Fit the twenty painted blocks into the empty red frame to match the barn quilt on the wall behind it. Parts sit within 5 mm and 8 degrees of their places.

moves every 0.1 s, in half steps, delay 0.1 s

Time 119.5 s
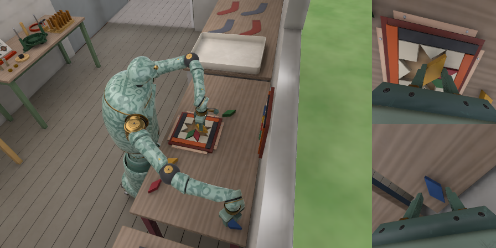C548 R527800366500600500580500560056e461743396 L499794506500600500469500405037e488718574

L498500497
hold
hold
R501502502499498498500 L502502499498502497500
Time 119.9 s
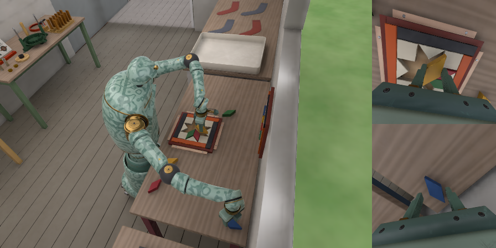C548 R527800366500600500580500560056e461743396 L499795505500600500470500404037e488718573

R504506502497496495500 L501504497498502492500
R504512502 L500508496498500492500
R501516502500498496500 L498510497497500495500
R500518500 L500514500
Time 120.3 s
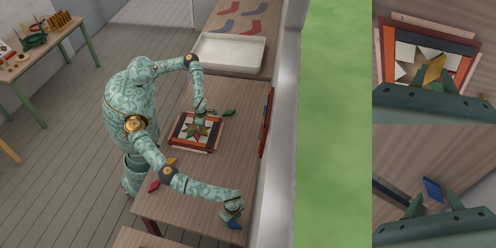C548 R528802366502600499578499562056e460743395 L499796504505600498470500405037e488718573

R499520498 L501516502
R500516500 L500518500
R498510501 L497520499
R498504501 L498518501
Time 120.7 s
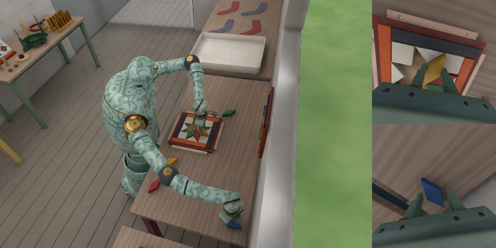C548 R528806366503600499578498562056e460745395 L499801504505600498470499405037e489721573

L498516501
L498512501
L500508500
hold
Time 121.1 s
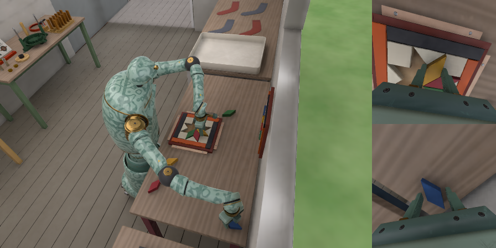C548 R528806366504600499578498562056e460745395 L499804504505600498470499405037e489723573

hold
R500498500500500500475 L498500501501500497519
hold
R498498501
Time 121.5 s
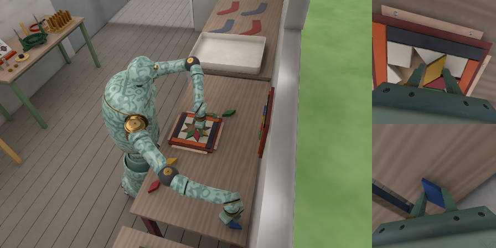C548 R528806366503600499578498562037e460745395 L499804504505600499470500405056e489723572

L500498500
R498496501 L499496503498502501500
R500486500 L499486510498504501500
R498472501 L498476524500506500500
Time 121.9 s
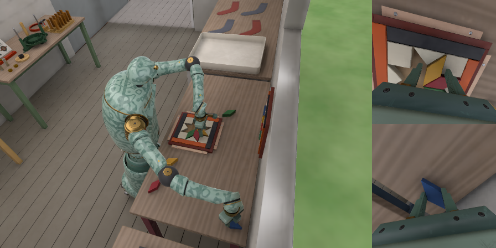C548 R528806366503600499578498562037e459745395 L499803505505600498469499405056e489723573

R494458510 L496478549500512500500
R491450524500498500500 L495488570501518502500
R484450547500494500500 L495494594501524502500
R474456566501492502500 L494498611501528502500
